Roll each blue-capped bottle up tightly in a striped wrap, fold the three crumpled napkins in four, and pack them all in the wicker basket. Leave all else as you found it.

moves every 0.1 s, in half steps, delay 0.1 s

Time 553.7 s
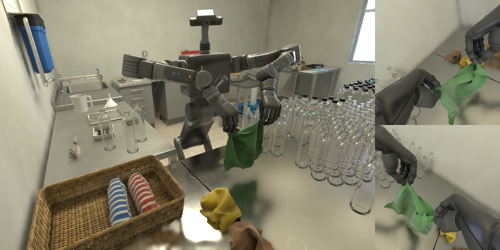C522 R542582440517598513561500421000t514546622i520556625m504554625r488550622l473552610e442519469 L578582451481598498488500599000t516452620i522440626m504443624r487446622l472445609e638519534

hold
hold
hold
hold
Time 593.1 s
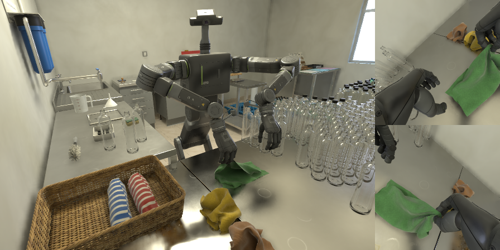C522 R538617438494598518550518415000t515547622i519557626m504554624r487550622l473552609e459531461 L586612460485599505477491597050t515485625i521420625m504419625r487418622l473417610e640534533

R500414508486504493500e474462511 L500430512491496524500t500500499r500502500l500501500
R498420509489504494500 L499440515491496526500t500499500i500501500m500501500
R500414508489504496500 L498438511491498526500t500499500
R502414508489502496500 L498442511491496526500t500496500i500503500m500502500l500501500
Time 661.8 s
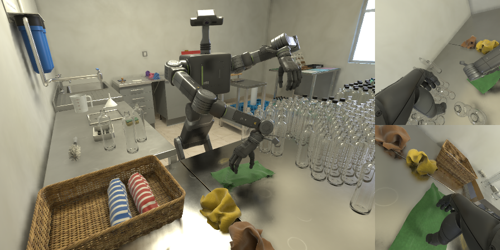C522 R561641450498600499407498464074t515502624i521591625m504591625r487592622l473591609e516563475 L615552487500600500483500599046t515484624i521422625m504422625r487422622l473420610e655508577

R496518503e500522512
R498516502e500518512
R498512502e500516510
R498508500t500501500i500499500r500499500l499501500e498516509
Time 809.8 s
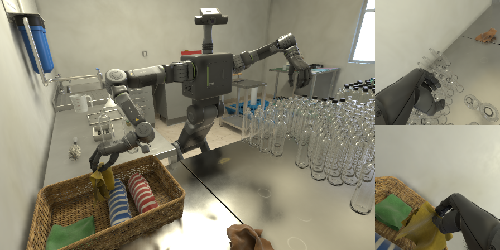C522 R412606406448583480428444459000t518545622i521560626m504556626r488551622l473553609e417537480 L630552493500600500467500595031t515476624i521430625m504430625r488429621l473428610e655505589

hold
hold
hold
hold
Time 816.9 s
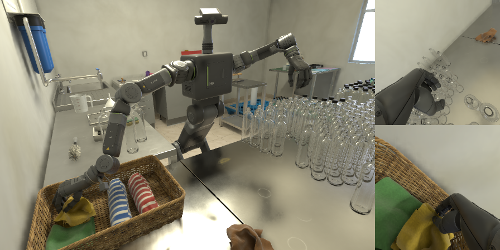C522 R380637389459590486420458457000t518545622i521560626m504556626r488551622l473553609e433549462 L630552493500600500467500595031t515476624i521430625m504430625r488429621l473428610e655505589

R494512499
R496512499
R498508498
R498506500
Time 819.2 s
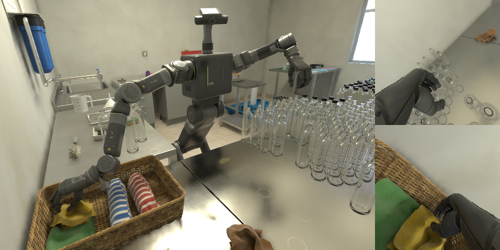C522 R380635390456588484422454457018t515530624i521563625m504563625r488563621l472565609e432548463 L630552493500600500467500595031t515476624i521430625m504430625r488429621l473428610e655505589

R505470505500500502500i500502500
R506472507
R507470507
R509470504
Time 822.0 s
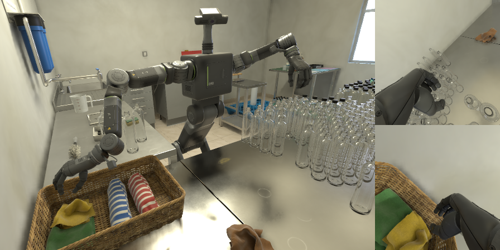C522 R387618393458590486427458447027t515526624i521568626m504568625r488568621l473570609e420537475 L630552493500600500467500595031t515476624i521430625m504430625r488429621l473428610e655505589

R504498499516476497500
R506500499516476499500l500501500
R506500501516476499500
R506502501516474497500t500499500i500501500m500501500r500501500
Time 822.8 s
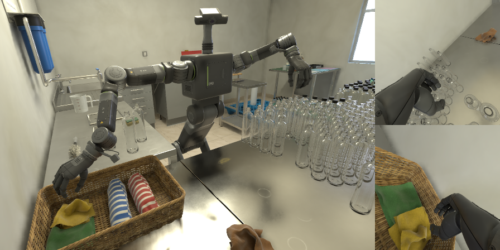C522 R389619393465593493449474418029t515525624i521569626m504569625r488570622l473571609e416534481 L630552493500600500467500595031t515476624i521430625m504430625r488429621l473428610e655505589

R506508501516476497500
R508508500516474497500t501499500i500501500m500501500r500501500l500501500
R508510500516474497500
R508514500516476497500t500498500i500501500m500501500r500501500l500501500
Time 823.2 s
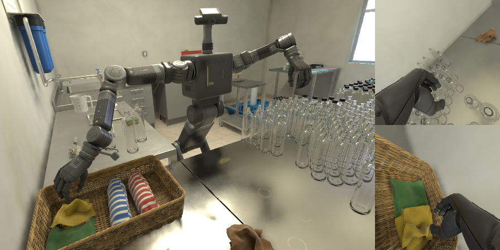C522 R390622393468595498464485408030t515524624i521569626m504569625r487570622l473572609e416533481 L630552493500600500467500595031t515476624i521430625m504430625r488429621l473428610e655505589

R509518502516476499500t500499500
R511522502514476499500t500499500i500501500m500502500r500501500l500502500
R513528504512478498500t500499500r500501500
R513534505510484498500
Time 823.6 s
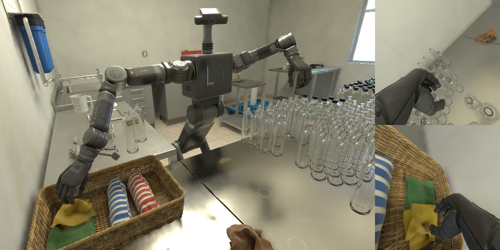C522 R392626394469595502479496402033t515523624i521571626m504571626r487571622l473573609e417534480 L630552493500600500467500595031t515476624i521430625m504430625r488429621l473428610e655505589

R513540505508490498500
R511540506
R509540506
R507540507
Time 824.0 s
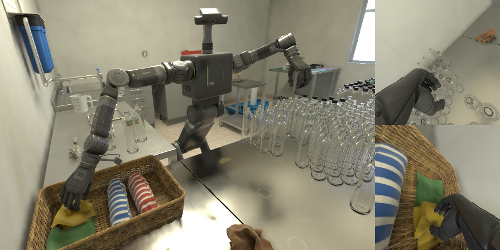C522 R394634395470595505485500401034t515523624i521571626m504572626r487572622l473574609e419536476 L630552493500600500467500595031t515476624i521430625m504430625r488429621l473428610e655505589

R507538507
R505532505
R503524505
R503518504
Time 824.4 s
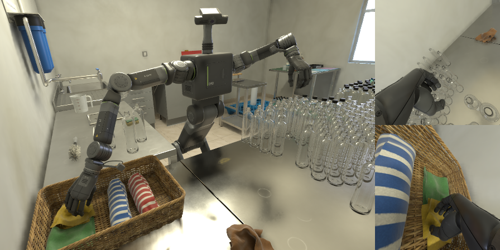C522 R394642396470595505485500401034t515523624i521571626m504572626r487572622l473574609e422540472 L630552493500600500467500595031t515476624i521430625m504430625r488429621l473428610e655505589

R503508504
hold
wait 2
R502500502t500502500i500498500m500497500r500498500l500497500
R503500504t501507499i500496499m501497499r500494500l500493500
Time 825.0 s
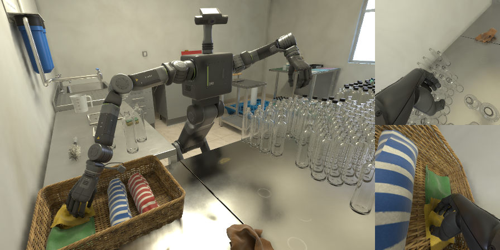C522 R395644396470595504485500401034t515523624i521571626m504572626r487572622l473574609e423541471 L630552493500600500467500595031t515476624i521430625m504430625r488429621l473428610e655505589

Rt501518496i500490498m501495499r500494500
R503502504t502527491i500485496m500493498r500495500l500496500
R503500504t502523491i500486496m500493498r500497500l500497500
Rt502515494i499490497m500493498r500496500l500496500
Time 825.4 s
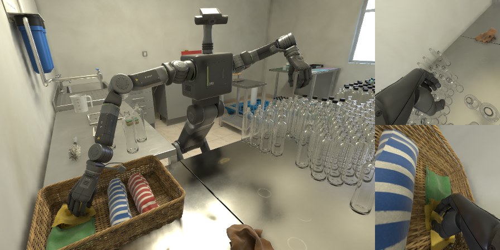C522 R395644396470595504485500401009t516540620i521562623m504566624r487565622l473567609e423541471 L630552493500600500467500595031t515476624i521430625m504430625r488429621l473428610e655505589

Rt501507498r500496500l500496500
R502498502t501505499i500494499m500497500r500496500l500497500
Rt501507498i500491498m500497500r500497500l500497500
R501500504t501506498r500497500l500497500
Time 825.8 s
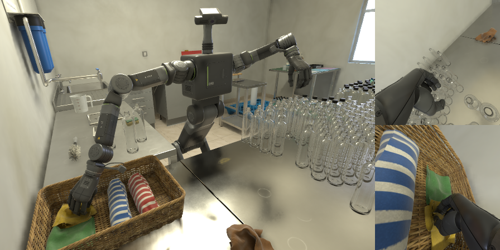C522 R395644397470595504485500401000t516546619i520559623m504561623r487561622l473563609e423541471 L630552493500600500467500595031t515476624i521430625m504430625r488429621l473428610e655505589

Rt501505499i500492498m500497500r500497500l500497500
Rt501508497i500491497m500496499l500497500
Rt501508497r500498500
R503500504t502514494i499487496m500494498
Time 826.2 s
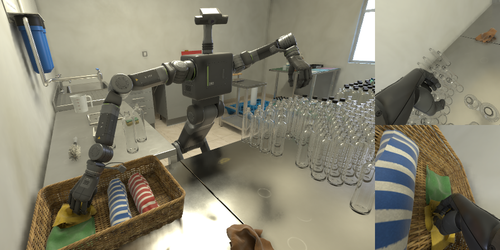C522 R395644397470595504485500401000t516546620i521559624m504559624r487557622l473559609e423541471 L630552493500600500467500595031t515476624i521430625m504430625r488429621l473428610e655505589

R503500505t502515493i499486495
Rt502516493i499485495m501494498r500499500l500499500
R501502504t502517492i499484494m501493497r500498500l500498500
R501502504
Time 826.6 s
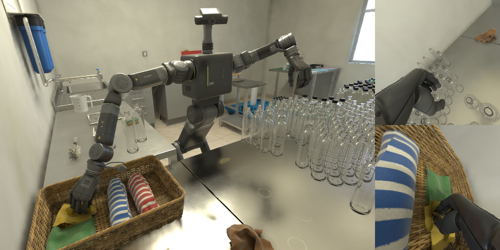C522 R395644397470595504485500401000t516546620i521559625m504558625r487556622l473558609e423541472 L630552493500600500467500595031t515476624i521430625m504430625r488429621l473428610e655505589

Rt502518491m500492497r500498500l500498500
hold
Ri499483494
hold
Rm500492497r500499500l500499500
Rt503519490i500483493
Ri500482493r500499500
Rm501492496
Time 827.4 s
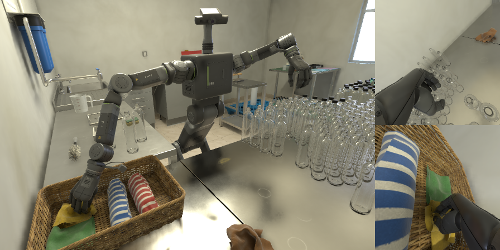C522 R395644397470595504485500401000t516546621i521558625m503557625r487553622l473555609e422541472 L630552493500600500467500595031t515476624i521430625m504430625r488429621l473428610e655505589

Rt502520490
R502502502l499499500
R502498502
R502492502r500499500l500499500
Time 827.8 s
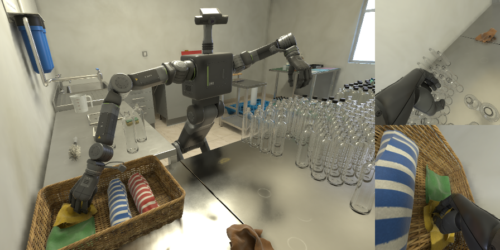C522 R395644397470595504485500401000t517546621i523558626m504557625r487552622l472554609e422540472 L630552493500600500467500595031t515476624i521430625m504430625r488429621l473428610e655505589

R502484502m500491496
R502476502
R503472504
R502470502
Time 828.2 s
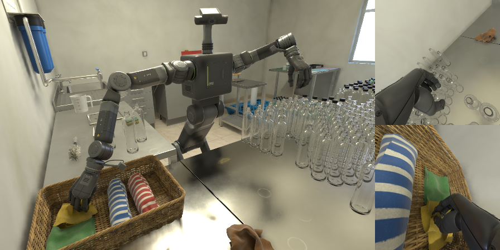C522 R395641397470595505485500401000t515547620i523557625m503556625r487551622l473553609e421539473 L630552493500600500467500595031t515476624i521430625m504430625r488429621l473428610e655505589

R502470502
R502470500
R502472502
R502474500
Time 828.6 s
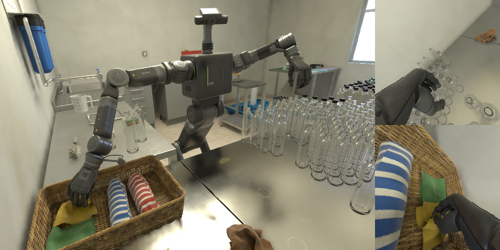C522 R395635398470595504485500401000t515547620i523557625m503556625r487551622l473553609e419536476 L630552493500600500467500595031t515476624i521430625m504430625r488429621l473428610e655505589

R500480502
R502484500
hold
hold
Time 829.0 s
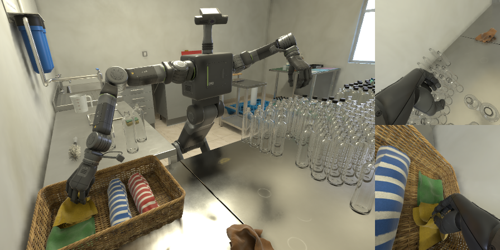C522 R395632397470595504485500401000t515547620i523557625m503556625r487551622l473553609e417534478 L630552493500600500467500595031t515476624i521430625m504430625r488429621l473428610e655505589

hold
hold
R500498502
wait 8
R502496502
R502484502496500501500
R502468502494502499500e484492522
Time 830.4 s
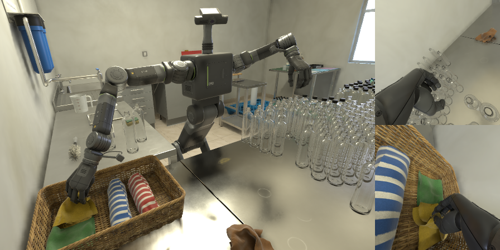C522 R395632398470595505485500401000t515547620i523557625m503556625r487551622l473553609e417534479 L630552493500600500467500595031t515476624i521430625m504430625r488429621l473428610e655505589

R500450502489504498500
R498438502485506497500
R496424501481508496500
R498416500479508496500
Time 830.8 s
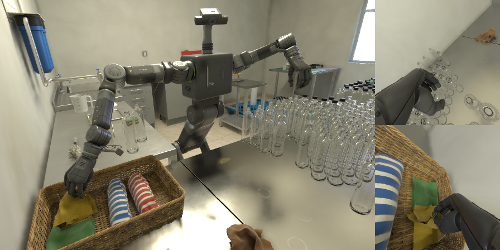C522 R395623397471596499483493402000t515547620i523557625m503556625r487551622l473553609e414531485 L630552493500600500467500595031t515476624i521430625m504430625r488429621l473428610e655505589

R500412500477508497500
R502412500477508498500e479492555
R502414502477508498500
R502414502477506498500
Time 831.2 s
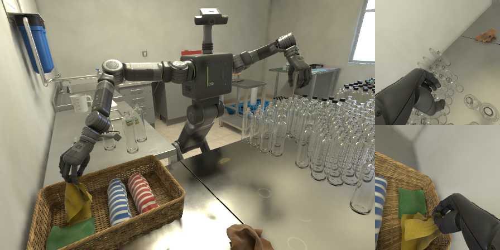C522 R394607397473595486477479405000t515547620i523557625m503556625r487551622l473553609e409527496 L630552493500600500467500595031t515476624i521430625m504430625r488429621l473428610e655505589

R502414502476506501500
R504416499474508501500
R504414497474510501500
R504414497474510501500
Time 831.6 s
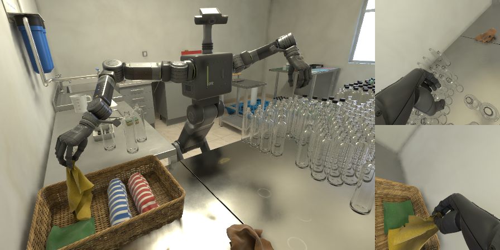C522 R394590397472591471473463411000t515547620i523557625m503556625r487551622l473553609e406527506 L630552493500600500467500595031t515476624i521430625m504430625r488429621l473428610e655505589

R505416497474508503500
R507416496474508503500
R507416494476506503500
R509416492478506502500
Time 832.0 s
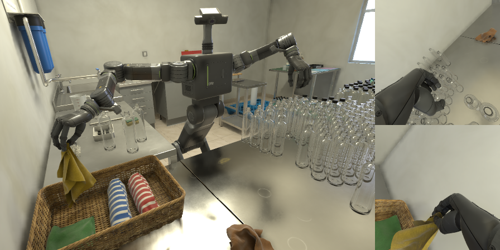C522 R395573396468584457468448421000t515547621i523556625m503556625r487551622l473553609e405529512 L630552493500600500467500595031t515476624i521430625m504430625r488429621l473428610e655505589

R512418489482504502500e499512504
R518418486484502499500e500506500
R529422484485500499500e502504487
R541426481488500500500
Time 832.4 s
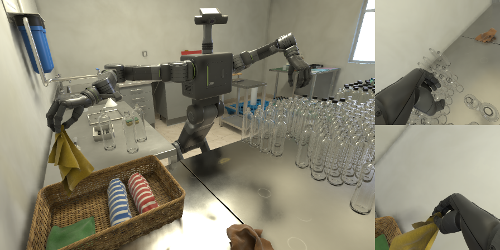C522 R396556393466578447466437430000t515547621i523556625m503556625r487551622l473553609e405531514 L630552493500600500467500595031t515476624i521430625m504430625r488429621l473428610e655505589

R551432480490500500500
R557438478490500500500
R563442479492500500500
R566446483492498502500
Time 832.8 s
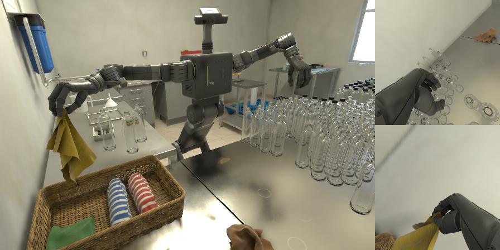C522 R405542389467574441466432435000t515547621i523556625m503556625r487551622l473553609e405531509 L630552493500600500467500595031t515476624i521430625m504430625r488429621l473428610e655505589

R571452486
R573458489
R580464494500498498500
R583470497504496497500
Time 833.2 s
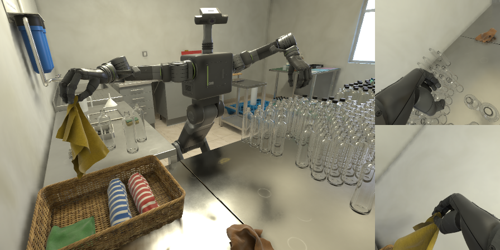C522 R419533386467571438466430437000t515547621i523556625m503556625r487551622l473553609e407530501 L630552493500600500467500595031t515476624i521430625m504430625r488429621l473428610e655505589

R584474499507492494500
R578478501511490494500
R551486502
hold
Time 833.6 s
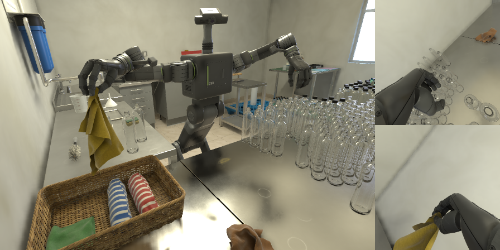C522 R435528386472575440467434433000t515547621i523556625m503556625r487551622l473553609e410531492 L630552493500600500467500595031t515476624i521430625m504430625r488429621l473428610e655505589

hold
R500498502
hold
R506496501500498500500
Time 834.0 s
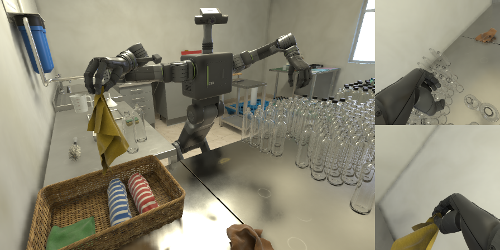C522 R437527386473576441467435432000t515547621i523556625m503556625r487551622l473553609e411531491 L630552493500600500467500595031t515476624i521430625m504430625r488429621l473428610e655505589

R531490504505494497500
R562484506511490494500
R583482506514486491500
R585484507516486491500
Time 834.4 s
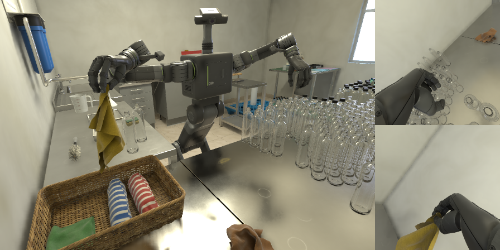C522 R443526387477578442468438428000t515547621i523556625m503556625r487551622l473553609e412531488 L630552493500600500467500595031t515476624i521430625m504430625r488429621l473428610e655505589

R584486510518484490500
R582486512518484490500
R580486512518484488500
R580486514518484488500
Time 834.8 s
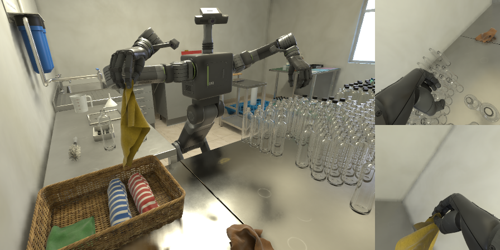C522 R460524388488586451473449418000t514547620i523556625m503556625r487551622l473553609e418531478 L630552493500600500467500595031t515476624i521430625m504430625r488429621l473428610e655505589

R583486516518482488500
R583486518518482490500
R581486518516482491500
R580488521516484491500
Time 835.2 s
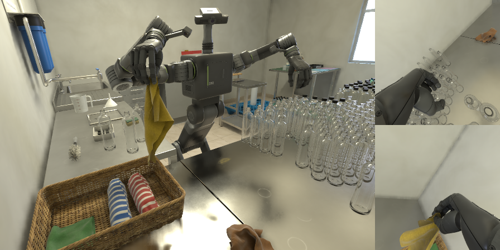C522 R476522392501592461480462410000t514547620i523556625m503556625r487551622l473553609e425531468 L630552493500600500467500595031t515476624i521430625m504430625r488429621l473428610e655505589

R578488523514484491500
R578488525515484493500
R579488527513484493500e544486467
R580486531513484495500e543484469
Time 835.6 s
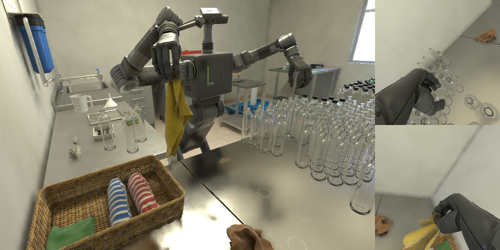C522 R492520396510595472488473404000t514547620i523556625m503556625r487551622l473553609e434530460 L630552493500600500467500595031t515476624i521430625m504430625r488429621l473428610e655505589

R578486533513484495500
R578486531512482498500
R578488531512482498500
R578490531512482500500
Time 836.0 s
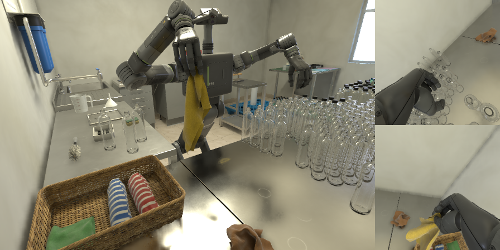C522 R508518402516597482499482402000t514547620i523556625m503556625r487551622l473553609e443526453 L630552493500600500467500595031t515476624i521430625m504430625r488429621l473428610e655505589

R578490531515482501500
R578488531515480501500
R578488533513478502500e550470484
R577488536513478504500e547466489
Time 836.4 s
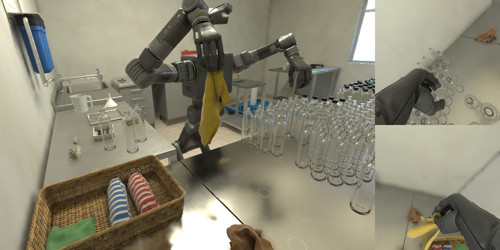C522 R524517409517598494512492401000t514547620i523556625m503556625r487551622l473553609e455524448 L630552493500600500467500595031t515476624i521430625m504430625r488429621l473428610e655505589

R575490538513478504500e545458493
R577492538513478504500e551466492
R575490536513476505500e554468493
R575492538513476505500e555464497
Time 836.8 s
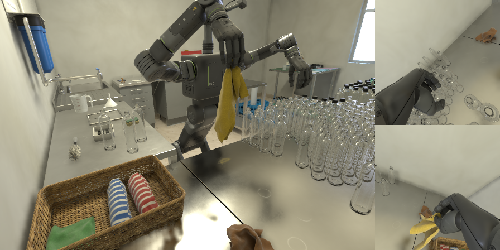C522 R540515416514599505527501404000t514547620i523556625m503556625r487551622l473553609e465516446 L630552493500600500467500595031t515476624i521430625m504430625r488429621l473428610e655505589

R571492537511478506500e553466500
R562492534509480504500
R547492529507484503500
R533494522507488503500
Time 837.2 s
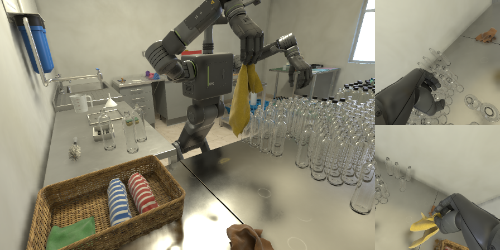C522 R554514423508598515541511410000t514547620i523556625m503556625r487551622l473553609e476510445 L630552493500600500467500595031t515476624i521430625m504430625r488429621l473428610e655505589

R517496513
hold
R498498502
hold
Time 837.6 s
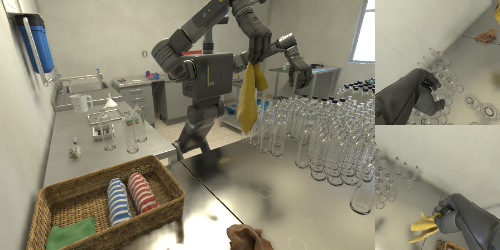C522 R559513426506598519546514412000t514547620i523556625m503556625r487551622l473553609e481509445 L630552493500600500467500595031t515476624i521430625m504430625r488429621l473428610e655505589

hold
hold
hold
R496498503
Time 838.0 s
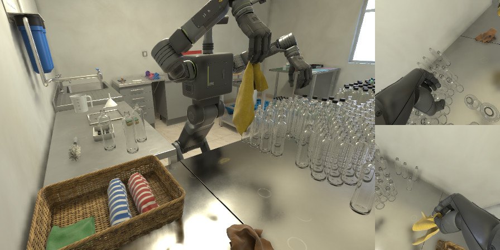C522 R559513426506598519546514412000t514547620i523556625m503556625r487551622l473553609e481509445 L630552493500600500467500595031t515476624i521430625m504430625r488429621l473428610e655505589

hold
hold
hold
hold
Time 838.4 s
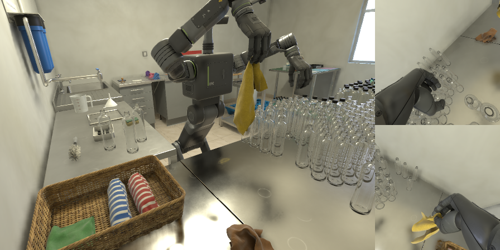C522 R558513426506598519546514412000t514547620i523556625m503556625r487551622l473553609e480509445 L630552493500600500467500595031t515476624i521430625m504430625r488429621l473428610e655505589

hold
hold
hold
hold
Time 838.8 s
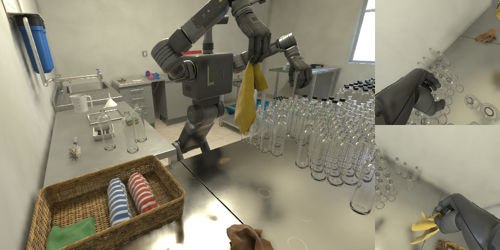C522 R558513426506598519546514412000t514547620i523556625m503556625r487551622l473553609e480509445 L630552493500600500467500595031t515476624i521430625m504430625r488429621l473428610e655505589

hold
hold
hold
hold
